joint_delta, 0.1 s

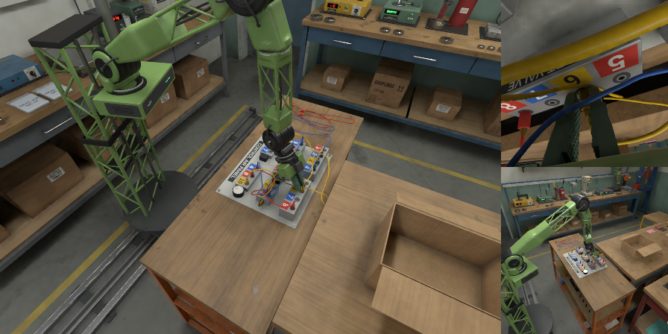R joints 17 58 115 18 -27 -3, 855 -275 63, 47 -29 -84, 53 85 1, 13. Torso joints 816. Base. Camera 768 -945 883, -12 67 -73, 99 17 0

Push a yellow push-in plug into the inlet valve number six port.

R500500500500500500513 B500500500
